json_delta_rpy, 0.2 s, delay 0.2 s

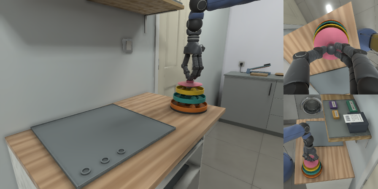R 705 -350 1029, 0 1 -100, -97 23 0, 21, tips 0 -22 176, 15 19 177, -15 22 178. Base. Camera 149 389 1167, 78 -57 -27, -59 -81 0

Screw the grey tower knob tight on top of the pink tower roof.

{"arm": {"position": {"x": -0.4, "y": -0.4, "z": -0.2}, "rotation": {"roll": -0.1, "pitch": 0.5, "yaw": -20.7}, "grip": 0.04}}
